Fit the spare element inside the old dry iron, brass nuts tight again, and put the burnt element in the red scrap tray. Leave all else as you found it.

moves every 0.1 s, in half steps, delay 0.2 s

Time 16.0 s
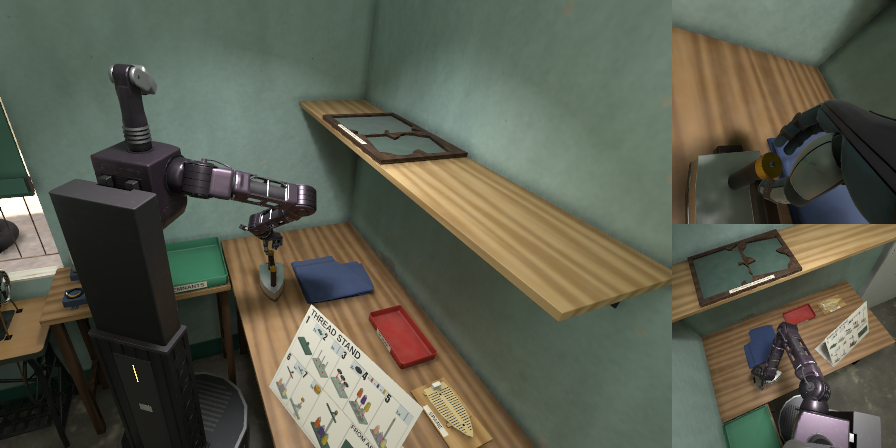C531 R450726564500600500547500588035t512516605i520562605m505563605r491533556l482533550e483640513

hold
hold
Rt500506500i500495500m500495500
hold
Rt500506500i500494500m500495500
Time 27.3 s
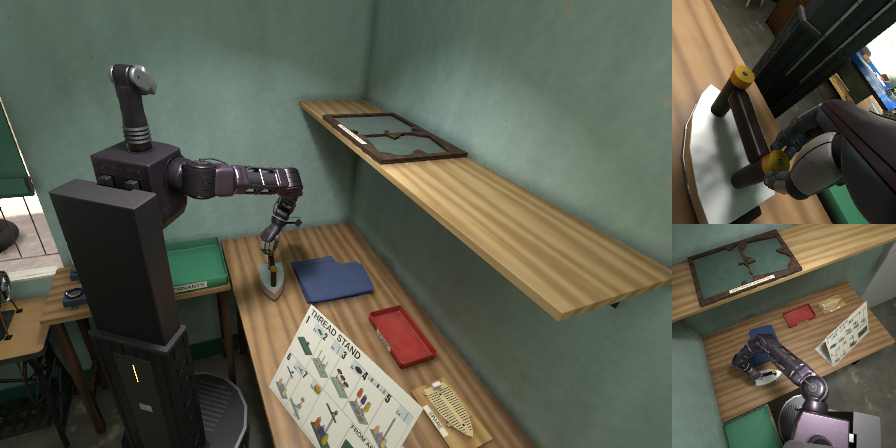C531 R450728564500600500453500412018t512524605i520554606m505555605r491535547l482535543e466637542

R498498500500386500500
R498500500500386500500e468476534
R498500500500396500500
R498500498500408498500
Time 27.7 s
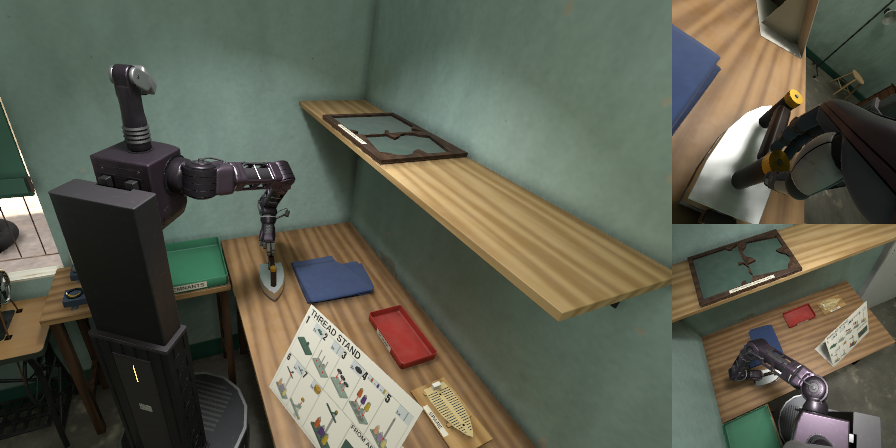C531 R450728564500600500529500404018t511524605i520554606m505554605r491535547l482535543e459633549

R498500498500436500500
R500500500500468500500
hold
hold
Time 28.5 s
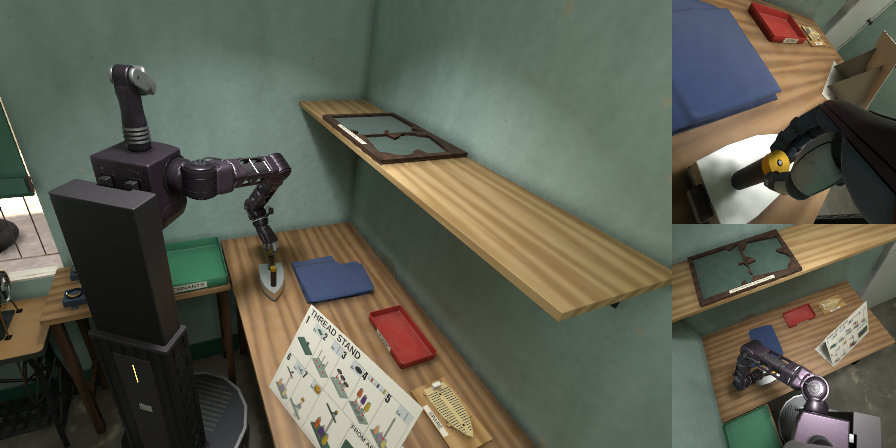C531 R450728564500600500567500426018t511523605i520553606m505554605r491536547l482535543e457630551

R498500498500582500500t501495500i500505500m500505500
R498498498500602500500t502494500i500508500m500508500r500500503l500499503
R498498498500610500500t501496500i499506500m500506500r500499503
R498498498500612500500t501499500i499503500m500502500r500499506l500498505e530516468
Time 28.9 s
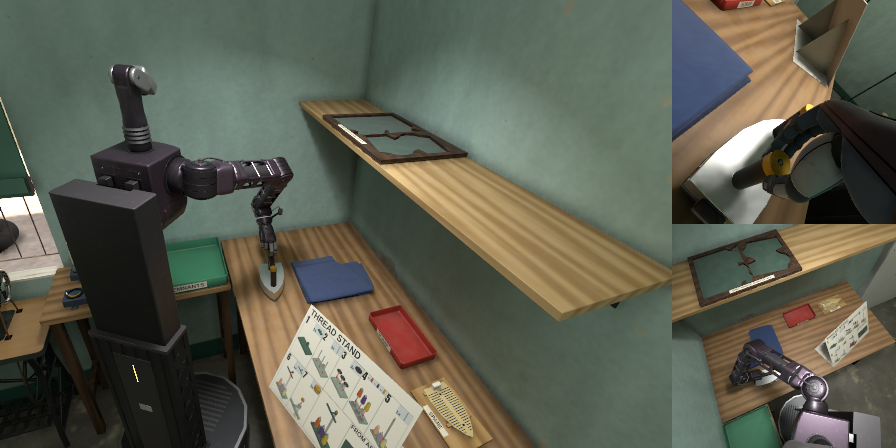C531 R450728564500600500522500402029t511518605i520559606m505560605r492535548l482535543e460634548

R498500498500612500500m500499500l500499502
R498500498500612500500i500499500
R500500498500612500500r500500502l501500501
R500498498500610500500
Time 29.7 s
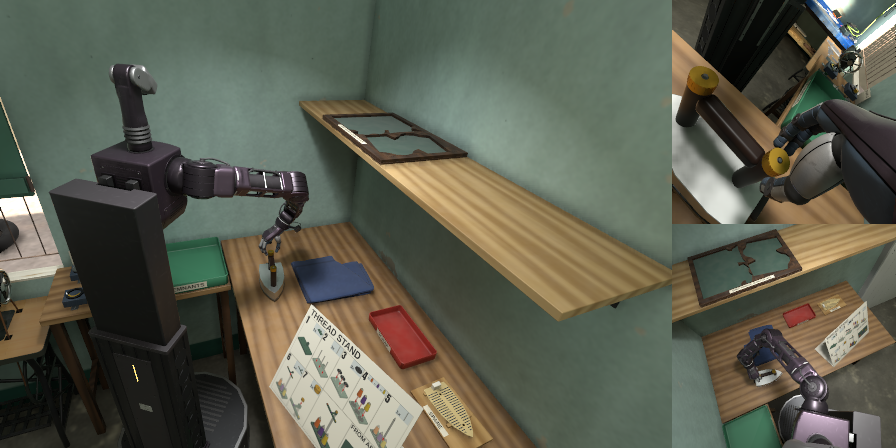C531 R450728564500600500403500476032t512517605i520561606m505561605r492533555l482533548e477636528

R496498498500612500500
R496498498502612500500
R496498498502612500500
R496498498502612502500
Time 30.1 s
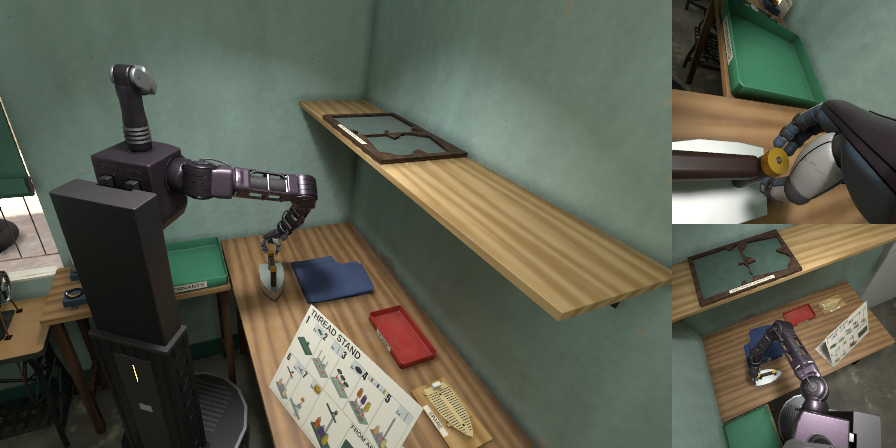C531 R450728564500600499414501550032t512517605i520561606m505561605r492533556l482533550e484632516

R496498500502612502500e506498483
R496500500502614500500e503526473
R500500498500612498500e500546466
R502500496498610498500
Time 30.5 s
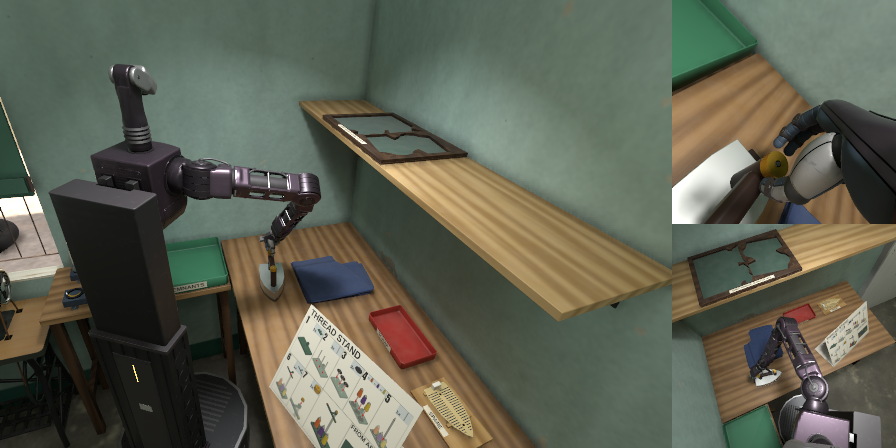C531 R449728564499600501473499596032t512517605i520561606m505561605r492533556l482533550e485631512

R502500498500598498500
R498500502500580498500
R498500502500548498500
hold
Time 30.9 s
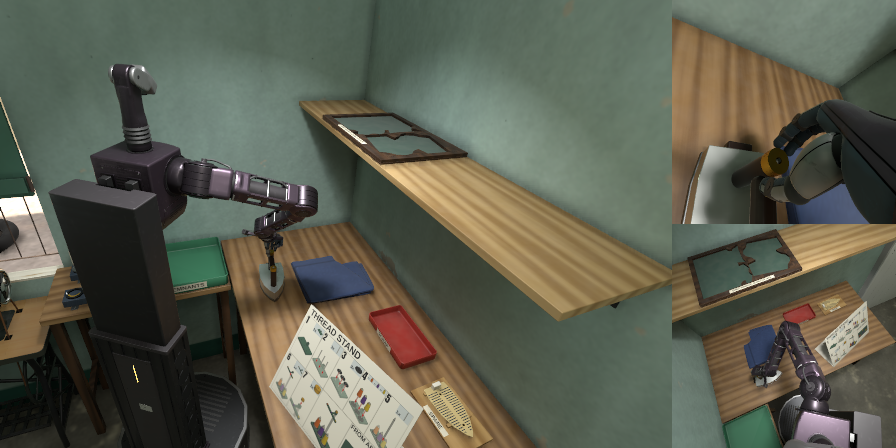C531 R450728564499600500539501592032t512517605i520561606m505561605r492533556l482533550e483640512

R498498500502504498500
R498498500
hold
hold
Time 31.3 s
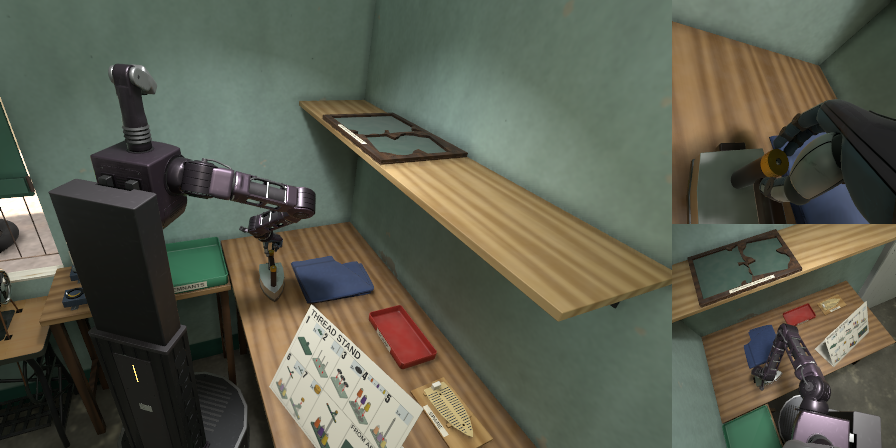C531 R450728564500600500547500588032t512517605i520561606m505561605r492533556l482533550e482642513

Rt500506500i500493500m500495500
hold
Rt500506500i500493500m500495500
Ri500493500m500495500
Rt500500499i500498499m500495500
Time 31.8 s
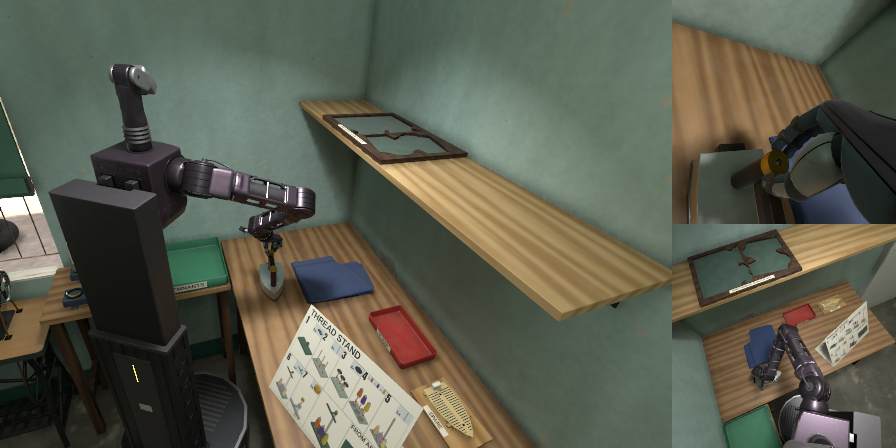C531 R450728564500600500547500588022t512522605i520555606m505557605r492533556l482533550e482642513

Rm500495500
Rt501507498i499494498m500499499
R498500498t501513497i499492498m500498498r500501498l500500499
Rt501514497r500500497l500500498
Ri499492498m500496498l501500498
R498498500500486500500r500500498l501500498
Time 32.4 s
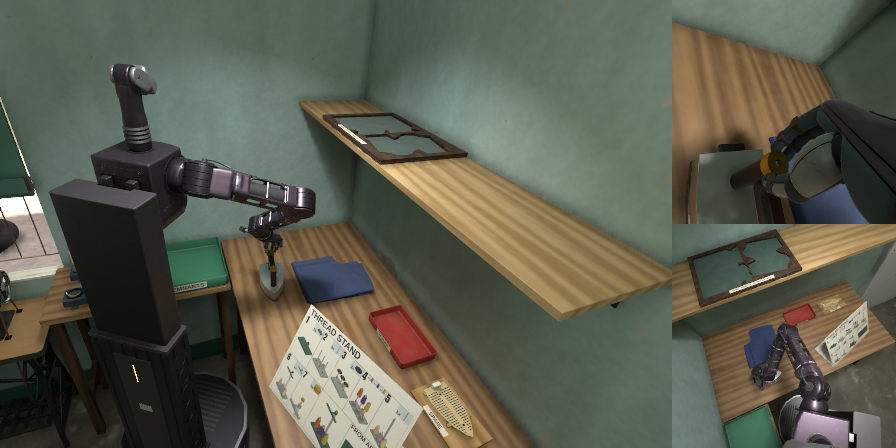C531 R450728564500600500547500588019t512522604i520554606m505554605r492534555l482533549e482642513

R498500500500462500500i499491498r500500498l501500498
R498500500500432500500m500496499r500500498
R498498500500406500500e518462480
R498498500500392500500t502512497r500500498l500500498
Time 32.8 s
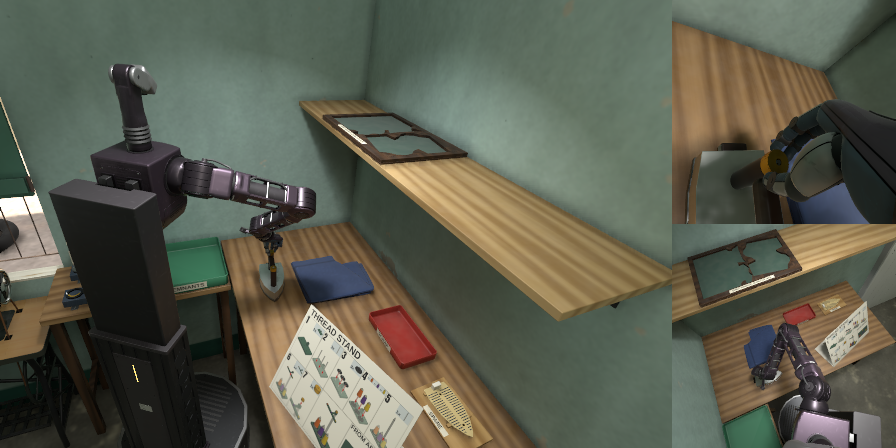C531 R450728564500600500532500595019t512523604i521554606m505554605r492534552l483533547e484639510

R498500500500386500500t502513497i498491497r500500498
R498500498500386500500t502515496i498490497m500495498r500500498l500500498
R498498498498386500500r500501498
R498498500498386500500t502515496i498489497l500501499e483482558
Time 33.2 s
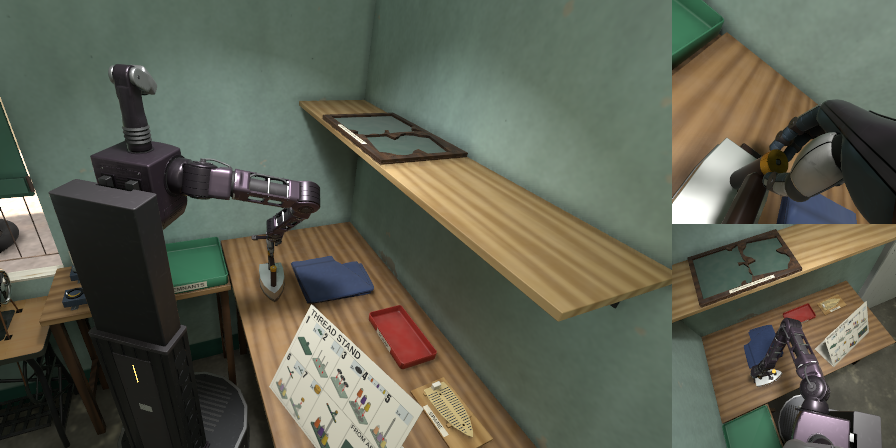C531 R450728564500600501461500592018t512523604i521554606m505554605r492533550l482533545e486632511

R498498500498384500500e480508549
R498498498498386500500r500501499e478528537
R498500496498386500500
R500500496498388500500e464530553
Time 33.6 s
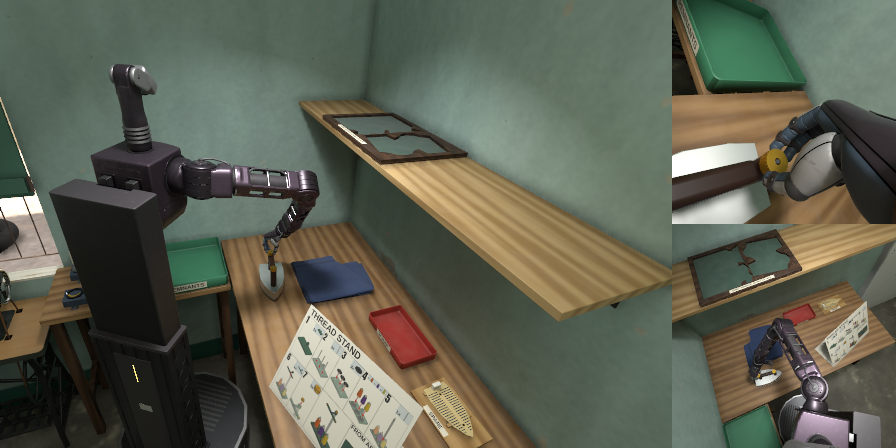C531 R450728564500600501407500537018t513523604i521554606m505553605r492534548l482534544e482632521

R498500498500388500500
R500500498500388498500t502512497r499501499l500501499
R500500498500386498500t503513496i497488496m500494498
R500498498500386498500
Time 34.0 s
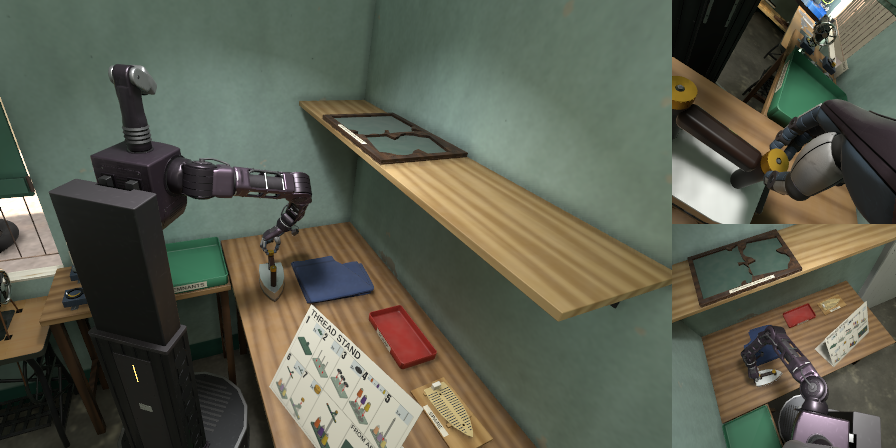C531 R450728564499600501408500461018t512524604i521554606m505554605r492535548l482534543e474636532

R500498498500386498500i498488496
R500500500500386500500t503514496
R500500500500386500500
R500498500500386498500e463480541
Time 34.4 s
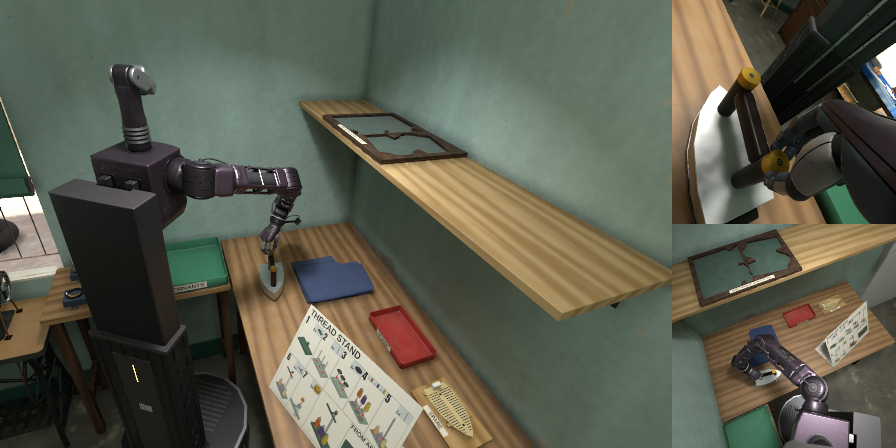C531 R450728564500600501453500412018t512524604i520554606m505555605r491536547l482535543e467637541

R498498500500386498500
R498498498500394500500
R498500498500408500500t505514496i498490497
R498500498500434500500
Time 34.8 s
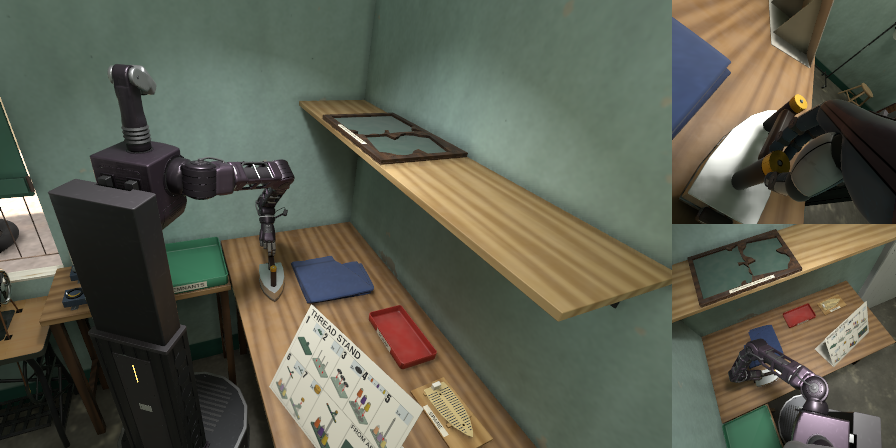C531 R450727564500600500538500408018t511524604i521553606m505555605r491536547l482535543e459632550

R498498498500468500500
hold
hold
R498500500500500500500
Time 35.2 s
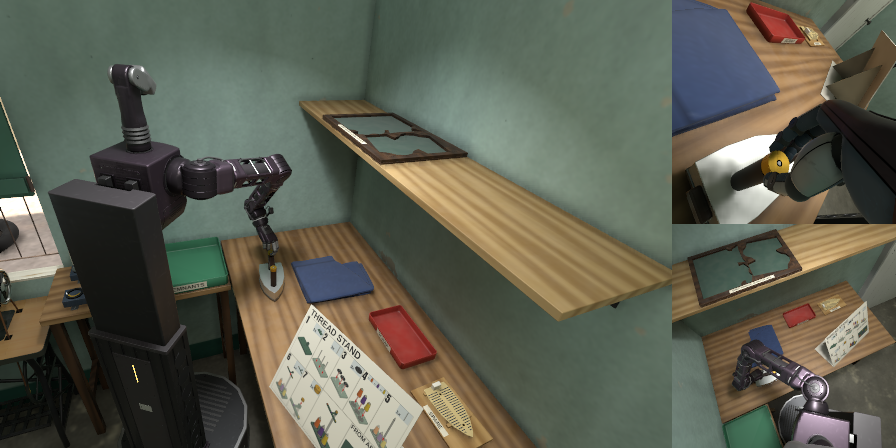C531 R450727564500600499570499429018t512523604i521552606m505554605r491536547l482535543e457631551

hold
Rt505515496
hold
Rt505513497i498492498m500495498
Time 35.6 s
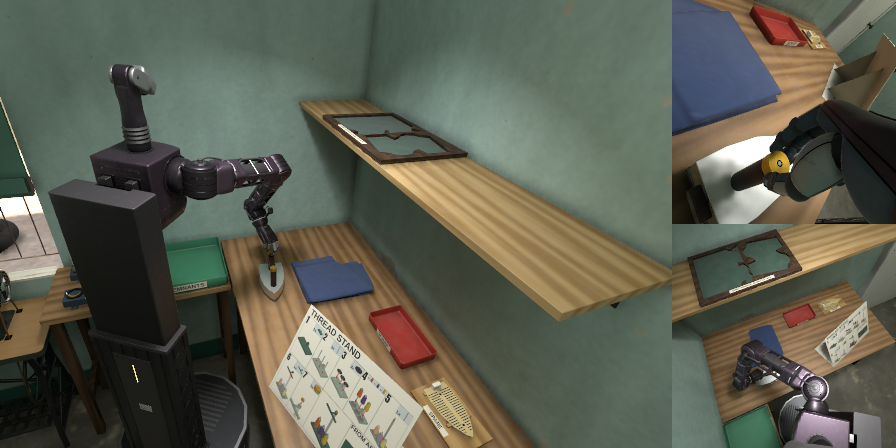C531 R450727564501600499571499429018t512523604i521552606m505554605r491536547l482535543e457631551

R498500500502506500500t502506499i499497499m500498499
R498500498502514502500t500499500i500501500m500501500
R498500498502532502500t500497500i500503500m500503500
R498500498500554502500t500495500i500505500m500504500
R496500498500578500500t500494500i500509500m500507500r500500502l500499503
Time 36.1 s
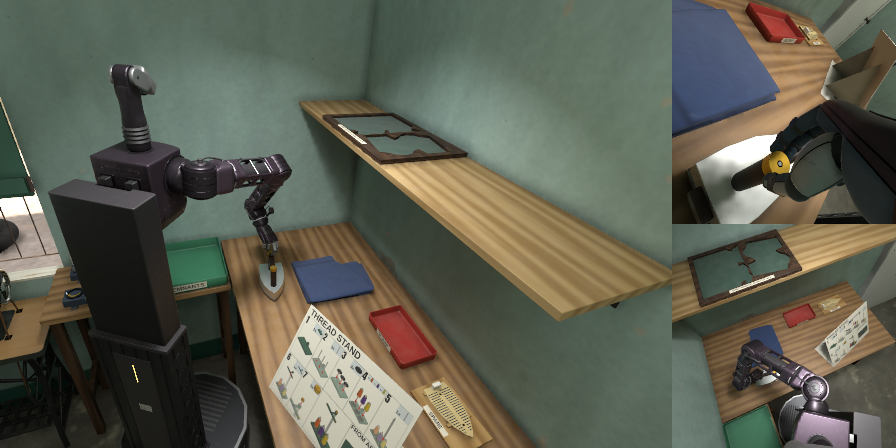C531 R450727564500600500567500426020t512522605i520553606m505555605r491536547l482535543e457631551

R496500496500598500500t501497500i500507499m500505500r500499503
R498498496500610500500i500503499m501502500r500498506l500498505
R498498496502612500500t501501500r500500504
R498498498502612500500r500500502l500500502
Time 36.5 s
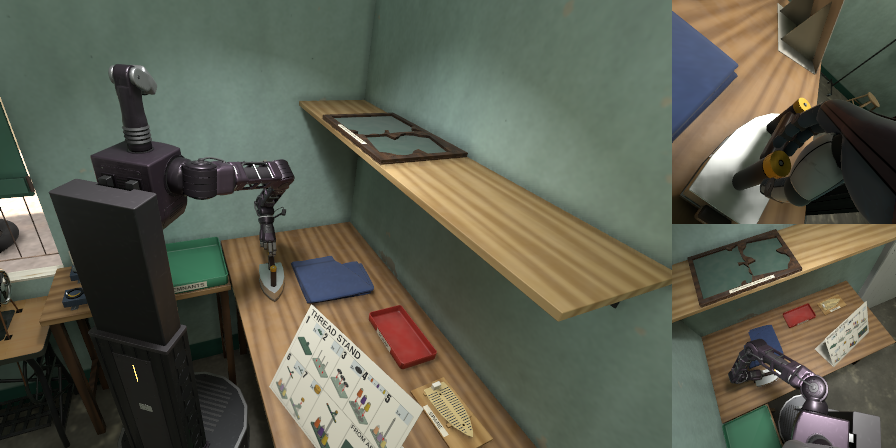C531 R450728564500600500507500400032t512517605i520561605m505562605r491535550l481534546e461635547

R498500498500612500500r500500502l501500501
R498500498500612502500l501500501e545502450
R498498498500612502500
R498498498502612500500r500500502l500500501
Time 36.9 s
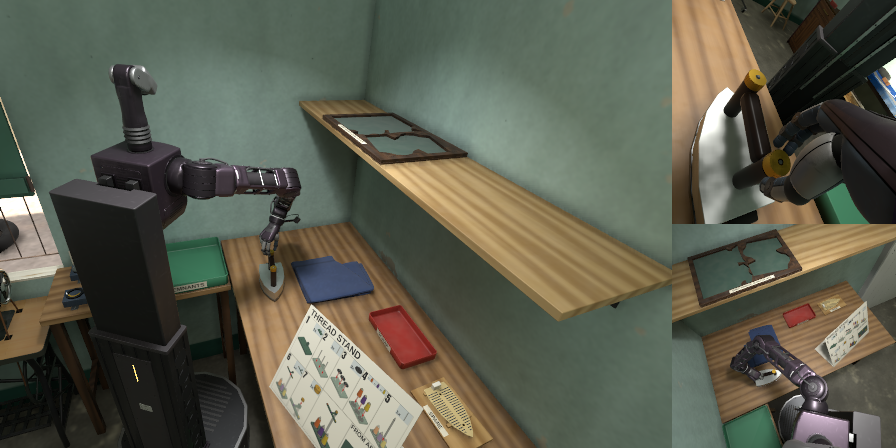C531 R450728564500600500435500424031t513517605i520561605m506561605r491534553l482533548e469637538

R498498496500610500500l500500501
R496498496500612500500
R496500496502612500500
R496500498502612500500
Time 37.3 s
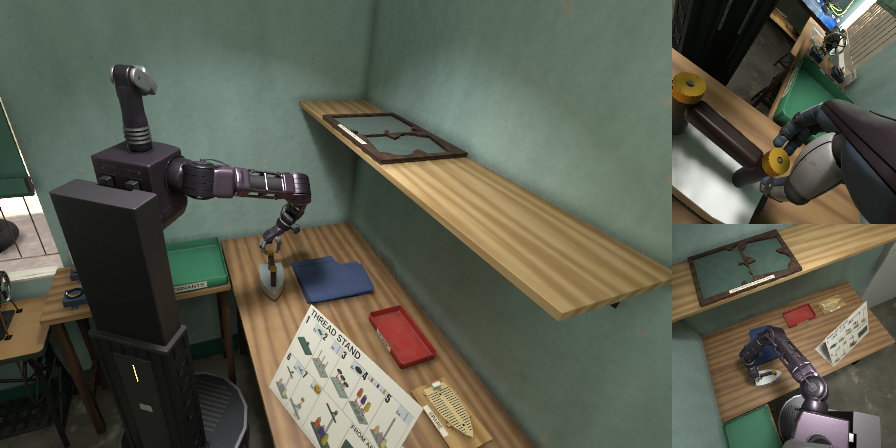C531 R450728564500600499400500490031t513518605i520561605m506561605r491534555l482533550e479636525

R496498498502612500500
R496498498502612500500
R494498501502612500500
R494498501502612502500e504480500
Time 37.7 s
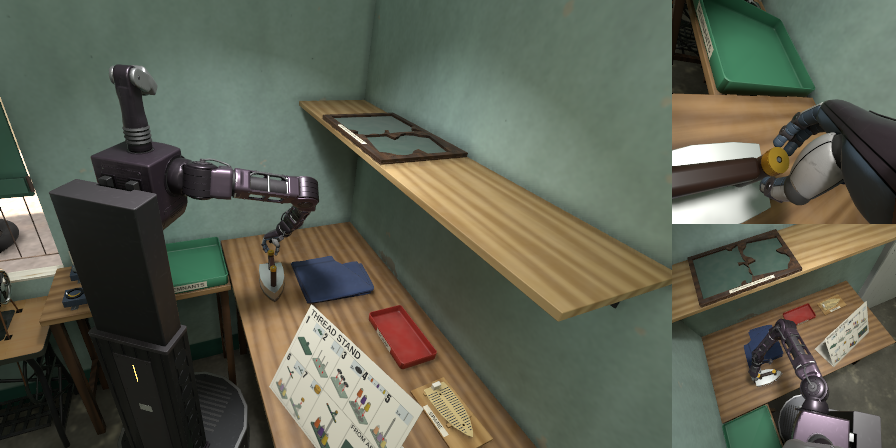C531 R450728564500600500422501563031t513518605i520561605m506561605r491534555l482533550e485632514

R496498502502612500500e502512486
R502500498500612498500e502540468
R502500496498610498500
R502500496500600500500
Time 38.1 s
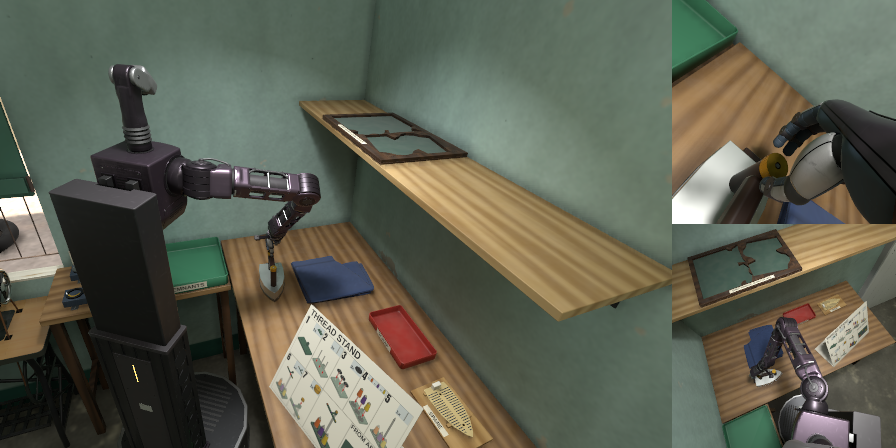C531 R450727564500600500488500599031t513518605i520561605m506561605r491534555l482533550e485632512

R498500500500586498500
R498500502500556498500
hold
R500498500
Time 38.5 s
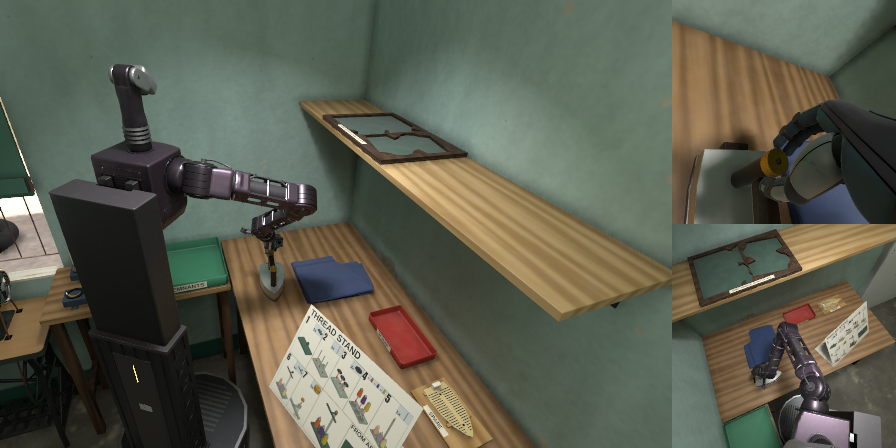C531 R450728564500600499545501589031t513518605i520561605m506561605r491534555l482533550e483640514

hold
hold
Rt500506500i500495500m500495500
hold
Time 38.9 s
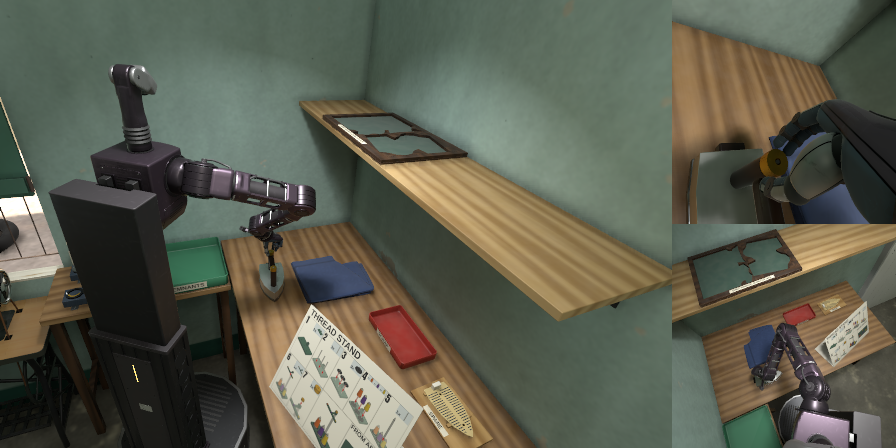C531 R450727564500600500547500588031t513518605i520561605m506561605r491534555l482533550e482640514

Rm500495500
Rt500505500i500495500m500495500
Rt500500499m500495500
Rt500501499i499499500m500499500
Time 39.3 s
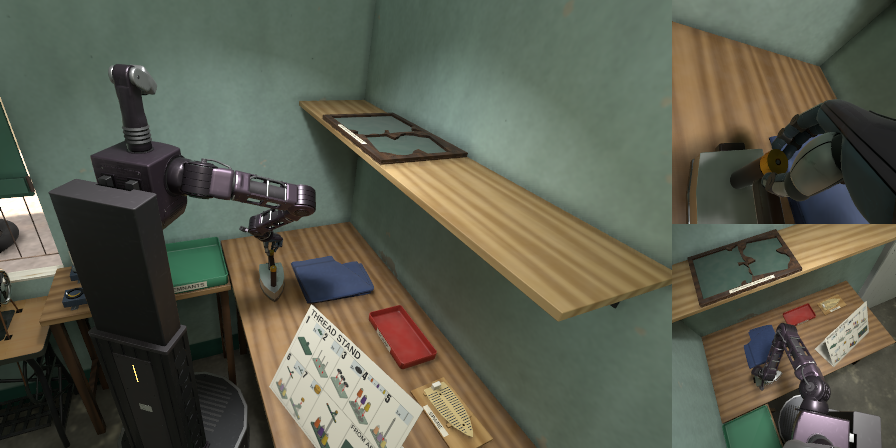C531 R450727564500600500546500589020t513522605i521556605m506555605r491534555l482533550e482640514

Rt501507498i499499499m500498499
Rt501513497i499497499m499497498r500500498l501500498
Rt501516496i499494498m499495497
Rt501514496r500500498
R498500500500492500500m500494498r500500498l501500498
R500500500500468500500r500500498
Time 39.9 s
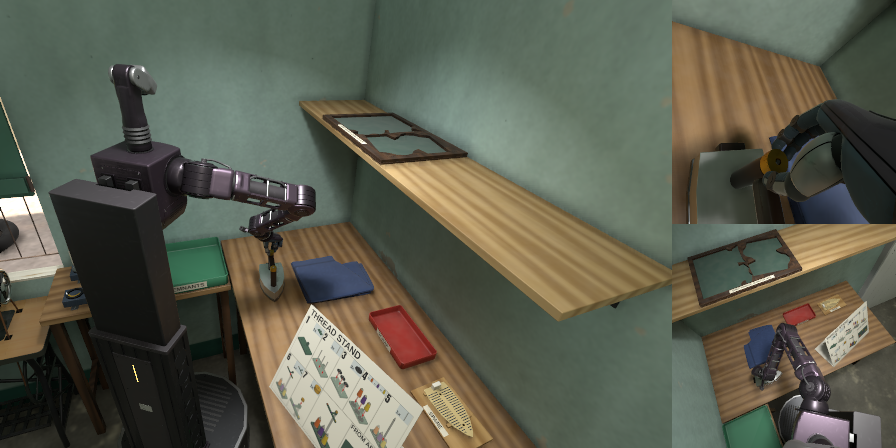C531 R450727564500600500546500589019t512524604i520555605m505554605r491534554l482533548e482640514

R500498500500440500500r500500498l500500498
R498498500500412500500r500500498l500500498
R498498500500394500500
R498498500502386500500r500500498l500500498
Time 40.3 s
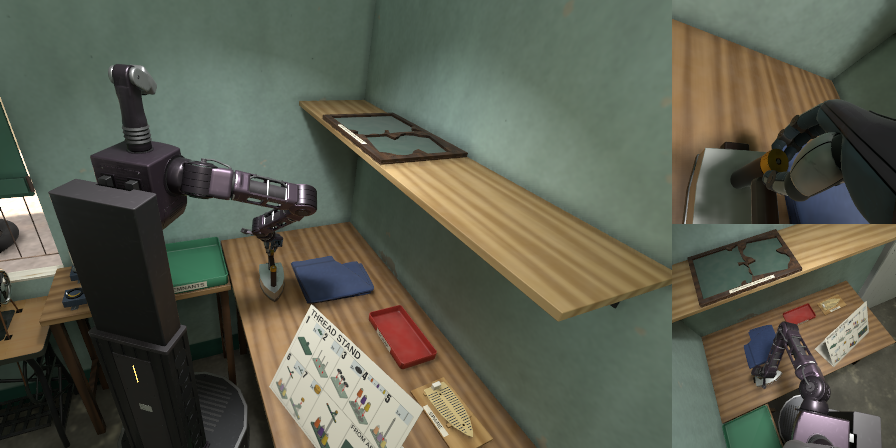C531 R450727564500600500521500598018t513524604i520555605m505554605r492534551l482533546e485637510

R498498500502386500500
R498498500500386502500t500512497r500501498l500501499
R498498500498386500500e484482556
R496498500498386500500e481504547
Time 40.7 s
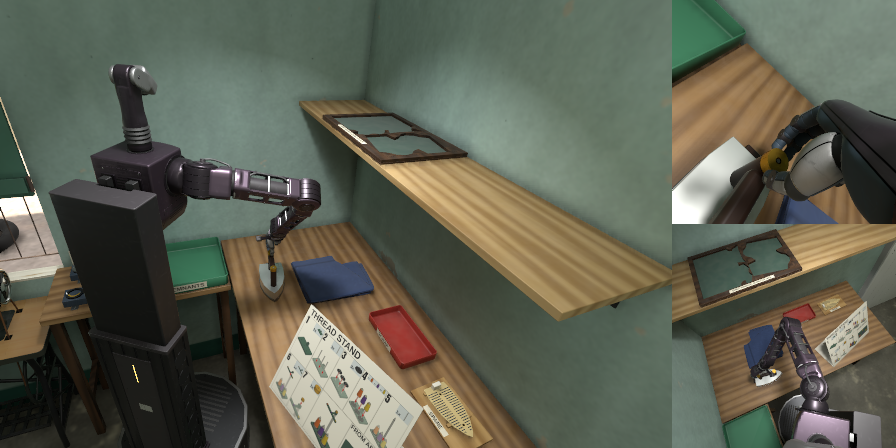C531 R450727564501600501447500585018t513524604i520556605m505554605r492534549l482533544e485630513

R496498498498386500500e478526539
R498498496498388500500t499513496i499493498r500501499l500501499e474534539
R498500496498386498500
R498500496500386498500
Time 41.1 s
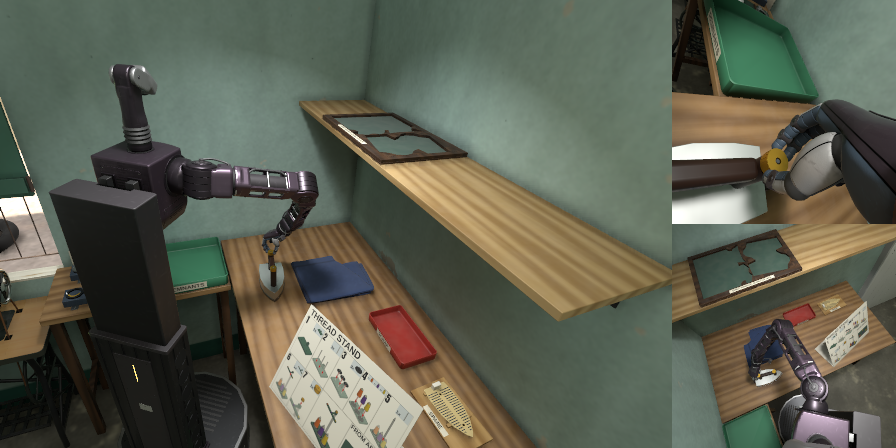C531 R450727564500600501403500522018t513524604i520556605m505554605r492535548l482534544e481633522

R498498498500386500500
R500498496498388500500
R500498496498386498500
R498498498500386498500
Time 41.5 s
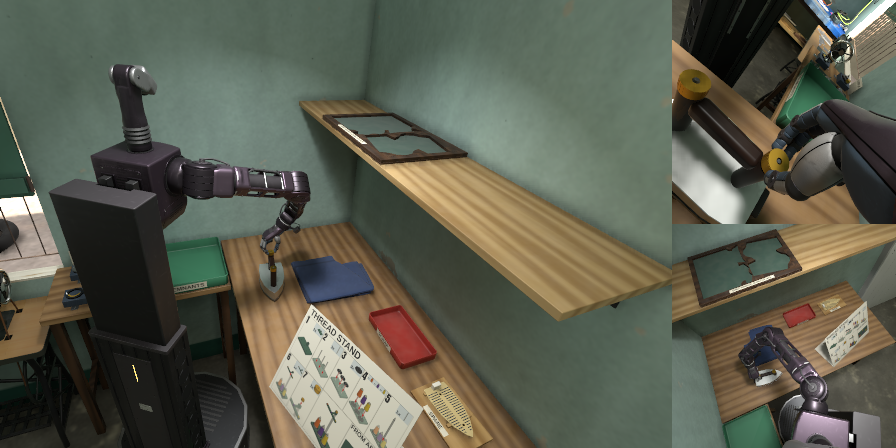C531 R450727564500600501415500447018t512525604i520555605m505555605r492536548l482535543e472636535

R498498498500386500500e452490554
R500498498500384500500
R500498498500388498500
R500498498500388498500
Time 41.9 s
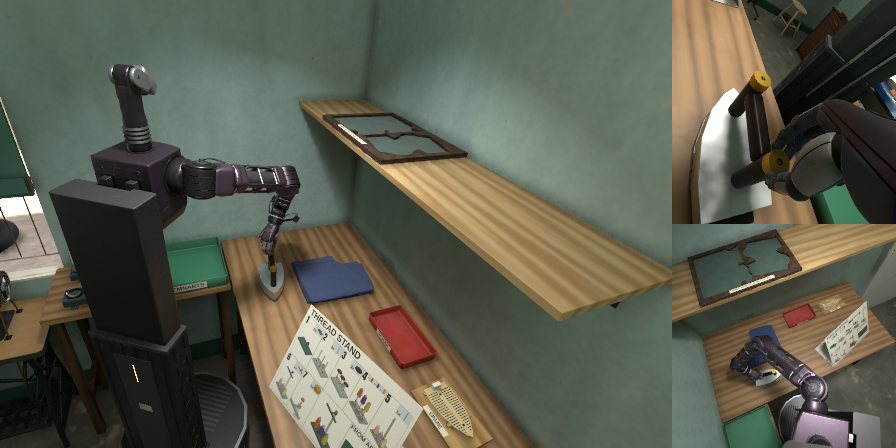C531 R450727564499600500477500403018t511524604i520555605m505555605r492536548l482535543e463635545

R500498498500392498500
R500498498500404500500t503513497i499495499m500493497
R500498498500428500500
R500498498500462500500
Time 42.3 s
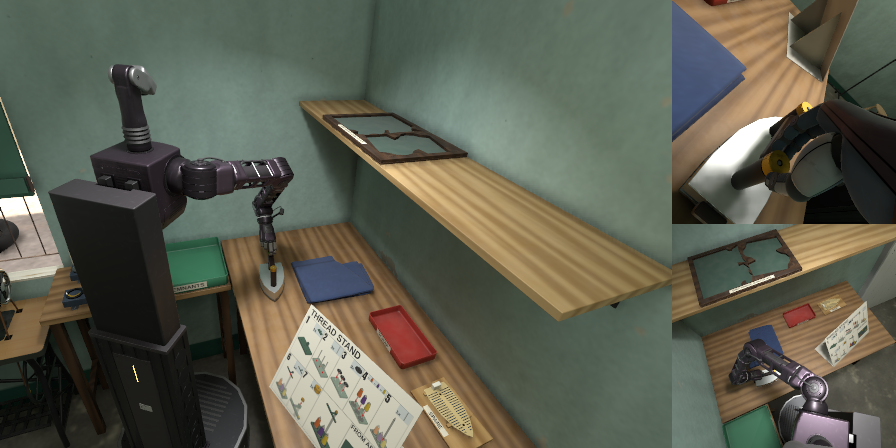C531 R450727564500600500550500413018t510524604i520554605m505554605r492536548l482535543e458631550

hold
hold
R498500498500500500500
hold
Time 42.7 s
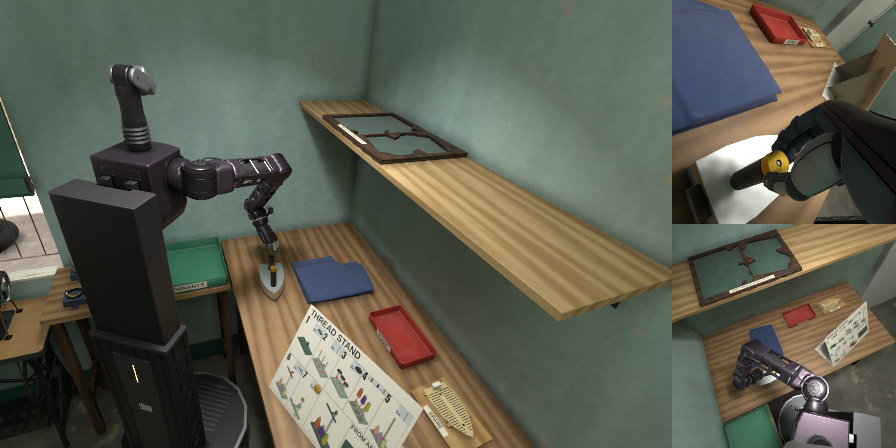C531 R450727564500600500570500429018t512523605i519554605m505553605r492536548l482535543e457630551

hold
hold
Ri500496499m500495498
R500498498502510500500t501506498i500498499m500498499
R500498498502518500500t500499500i500501500m500501500
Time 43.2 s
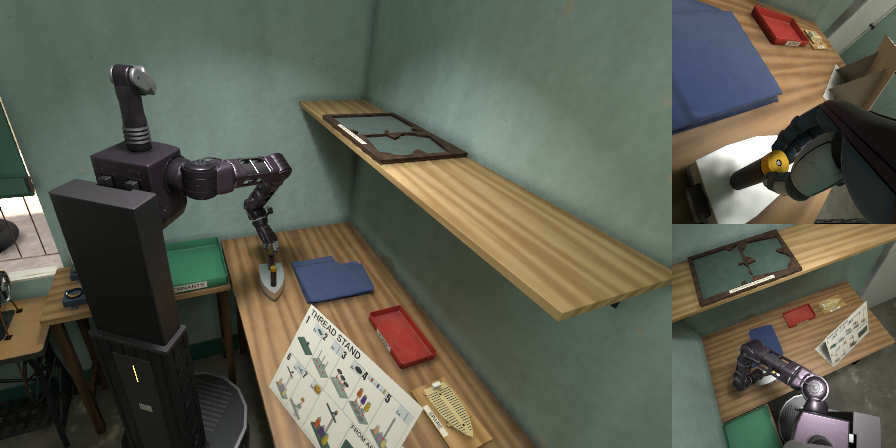C531 R450727564500600499571500430018t512523605i520554605m505553605r492536548l482535543e457630551

R500498500502538500500t500498500i500502500m500502500
R500500498500560500500t500496500i500505500m500504500
R498500498500584500500t501495500i500506500m500506500r500500501l500500501
R498500498500602500500l500499503
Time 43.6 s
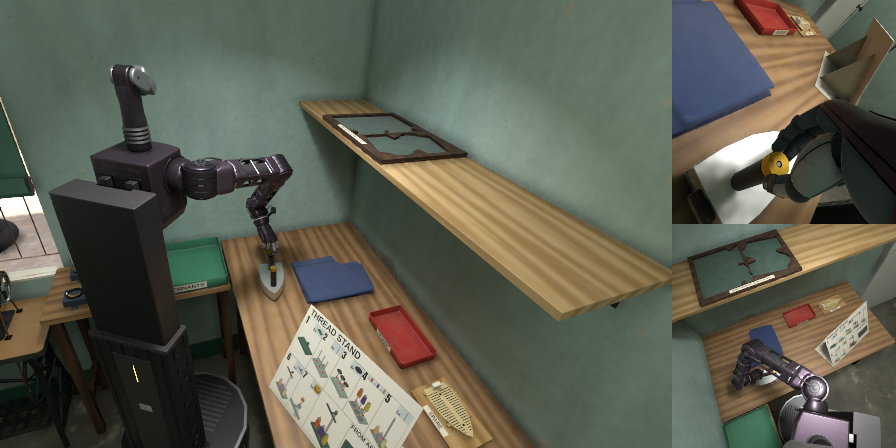C531 R450727564500600500554500416024t511520605i520556605m505556605r492536548l482535543e458631550

R498498498500610500500t501498500r500498505l501498504
R498498498500612500500t501500500r500499503l501499504
R498498498500612500500l500500503
R498500498500612500500r500500502l500500502
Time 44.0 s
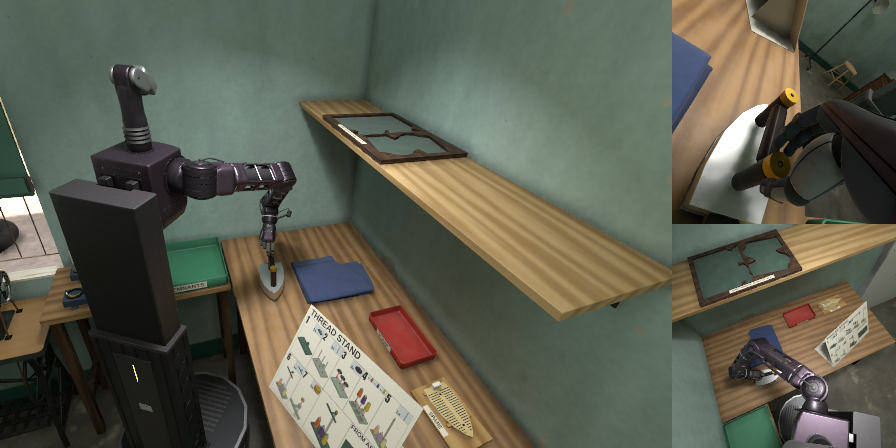C531 R450727564500600500484500401032t512517605i520561605m505561605r492534551l482533547e464636545

R498500498502612500500e546498448
R498500498502612500500l500500501
R498498498500612500500r500500502l500500501
R496498498500612502500
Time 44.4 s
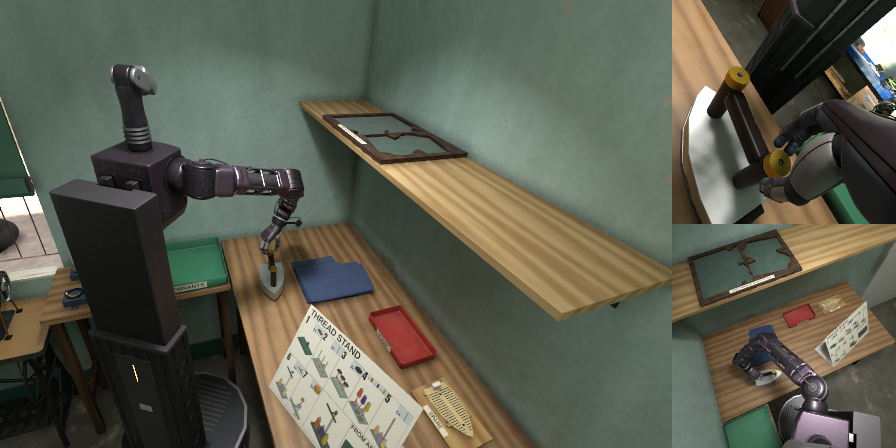C531 R450727564501600500420500441032t513517605i520561605m505561605r492534553l482533549e472636535

R498498496502612500500
R498498498502612500500r500500501
R496498498502612500500l500500501
R496498498502612500500
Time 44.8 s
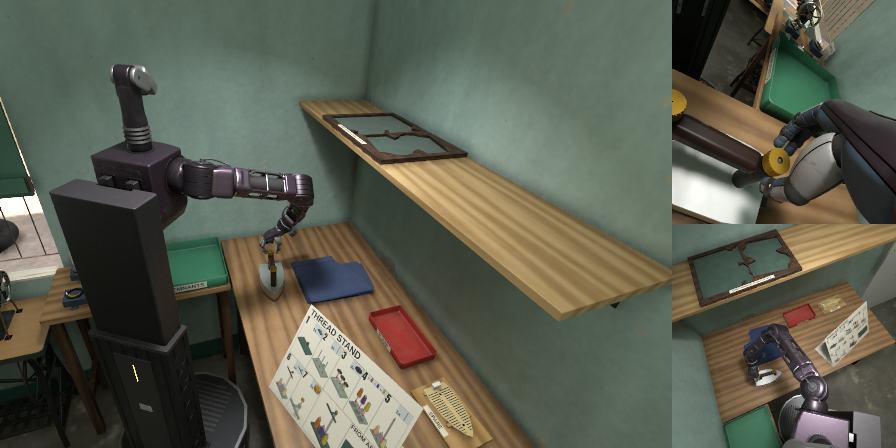C531 R450727564500600500401501513032t513517605i520561605m505561605r492534555l482533549e482634521

R494498499502614500500
R494498499502614502500
R494498501502612502500e504490496
R498498502502612500500e504518479
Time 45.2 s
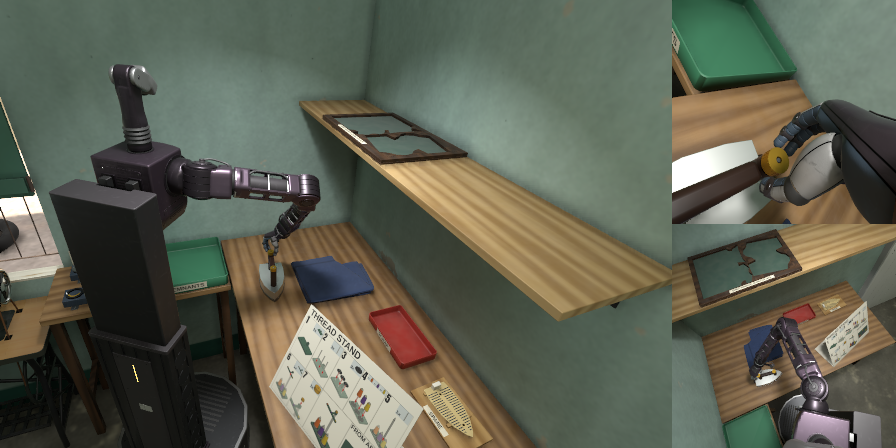C531 R450727564500600500439500579032t513517605i520561605m505561605r492534555l482533550e485629514

R502500498498612498500e500546468
R502500496498610498500
R502500496500598498500
R498500500502580498500
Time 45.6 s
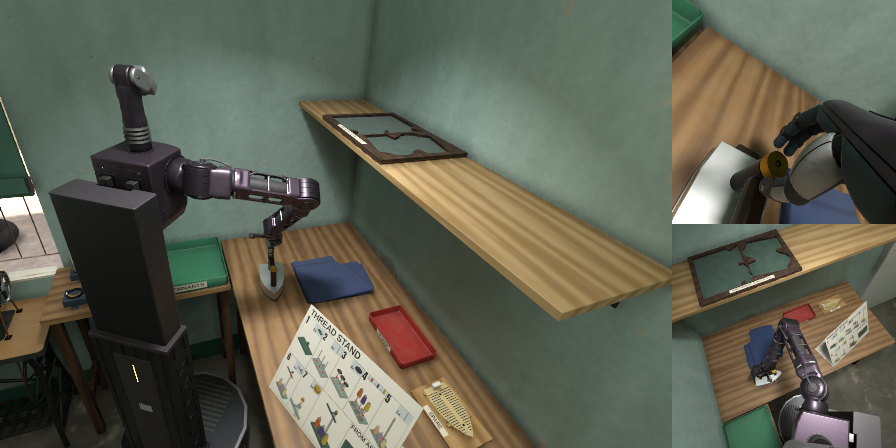C531 R450727564499600499511501599032t513517605i520561605m505561605r492534555l482533550e485635511

R498500502500548498500
hold
hold
R498498500
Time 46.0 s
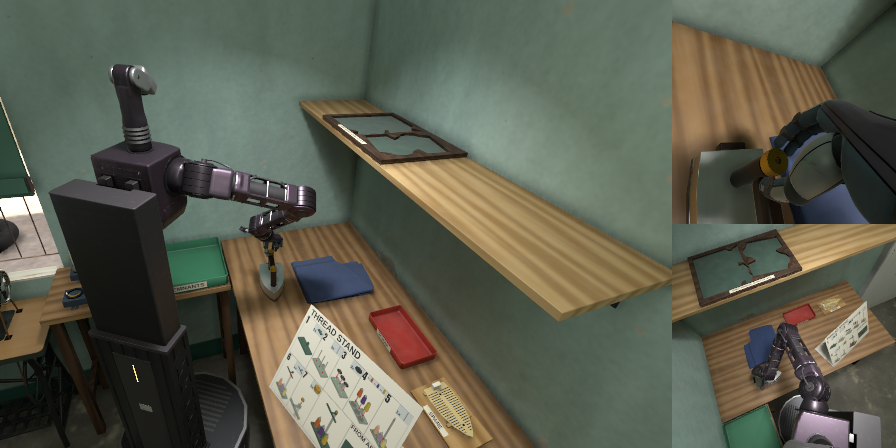C531 R450727563500600499547501588032t513517605i520561605m505561605r492534555l482533550e483640513

hold
Rt500506500i500496500m500496500
hold
Rm500496501
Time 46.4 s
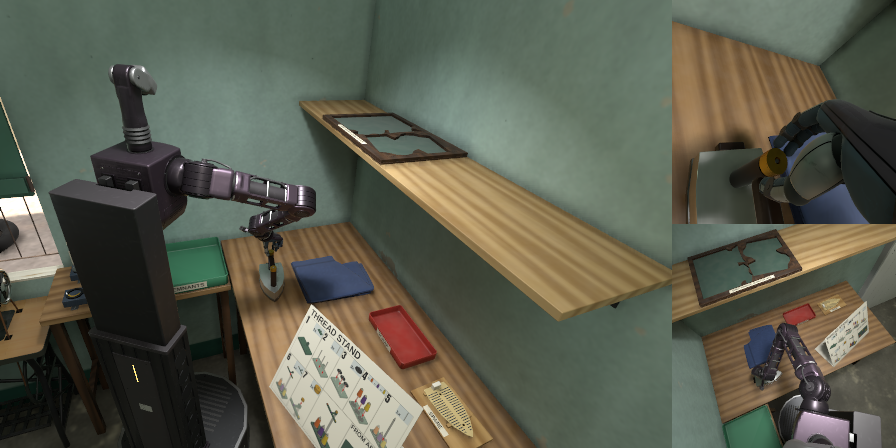C531 R450727563500600500547500589030t513518605i520560605m505560605r492534555l482533550e483640513

Rt500505500i500496500m500496500
Rt500499500m500495500
Rt500499500i500496501m500495500
Rt500504499i499500500m500499500
Rt501510498i500498499m500498499r500500499l501500499
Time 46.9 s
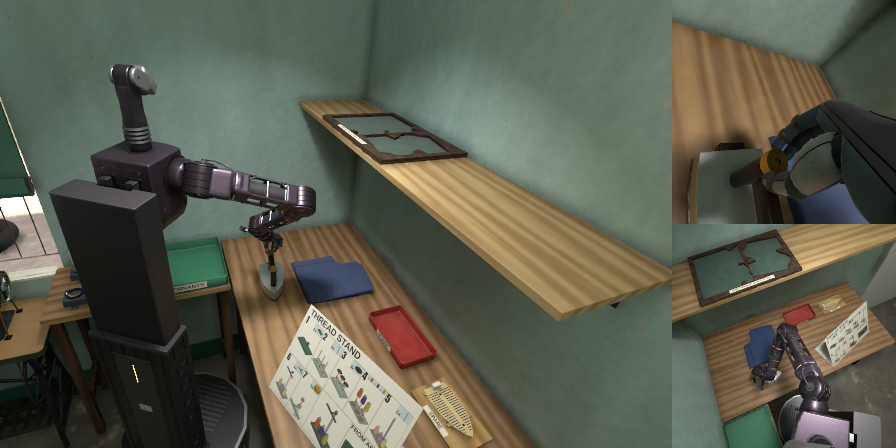C531 R450727564500600500546500589021t513521605i520555606m505554606r492534555l482533550e483640513

Rt501515496i499496498m500497498r500500497l501500498
Rt501511497i500496499
R498500502502488500500m500496498l501500498
R498498502500462500500i499495499r500500498l500500498e511480489
R498498502500434500500r500500498l500500498
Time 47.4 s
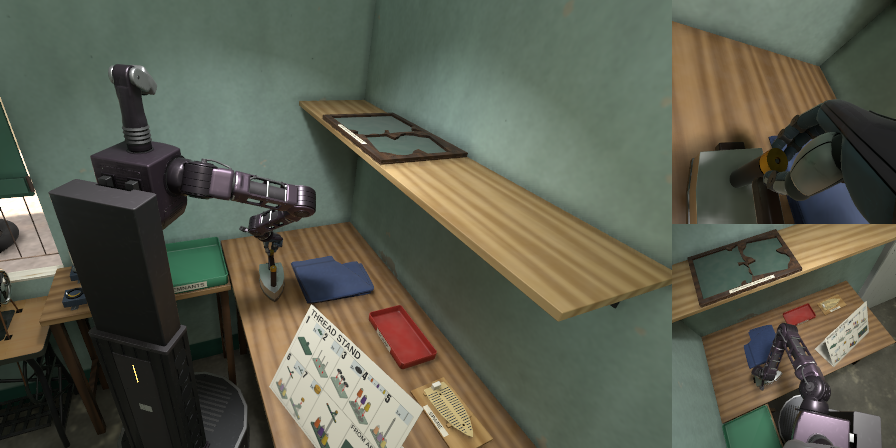C531 R450727563500600500546500589019t512524604i520556605m505554605r492534553l482533548e483640513

R498498500500408500500t501512497r500500498l500500498
R496498500500392500500t501511498r500500498l500500498
R496498500500386500500t501512497r500500498
R496498500500386502500t501513496i500494498m500495498r500500498l500500498
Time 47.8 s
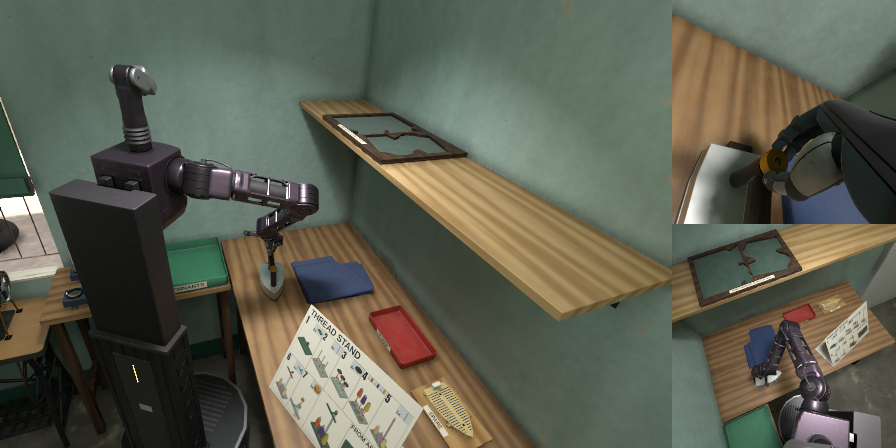C531 R450727564500600500499500600018t513524604i519556605m505554605r492534551l482533546e486634509

R496498500500384502500t501514496i500493498l500501498
R496498500500386502500r499501499e484486552
R494498499498386500500i499493498e481508545
R494498499498386500500r500501499l500501499e478528537
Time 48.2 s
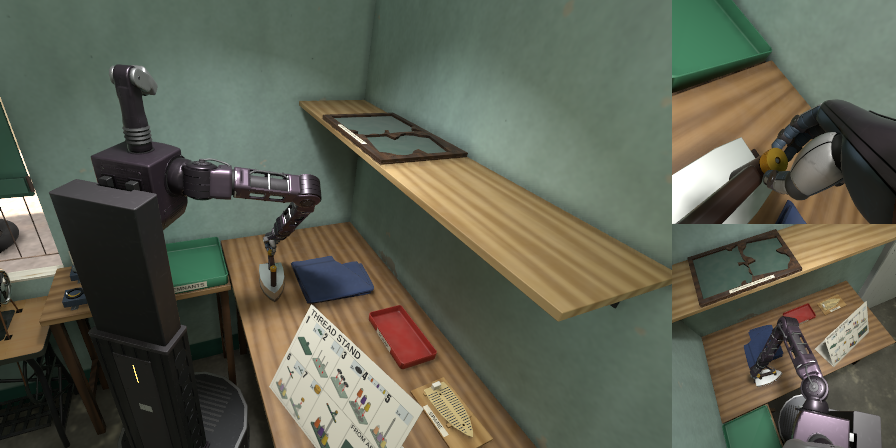C531 R450727564500600501428499570018t513524604i520556605m505554605r492534548l482534544e484629517

R496498496498384498500
R498498496498386498500
R498498496498386500500t502513496m500494498r499501499e457524561
R498498496498386500500
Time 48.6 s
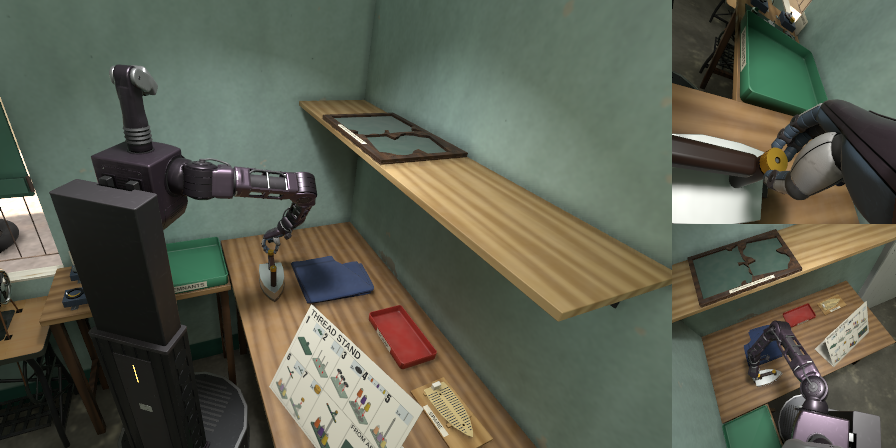C531 R450727564500600501400500499018t512525604i520556605m505554605r492535547l482535543e479634527

R497498494500386500500
R497498494500386498500t502511497i499493498m500495498r500501500
R500498496500388498500t502509498i499494499m500496499
R500498496500388498500t503510497e454490552
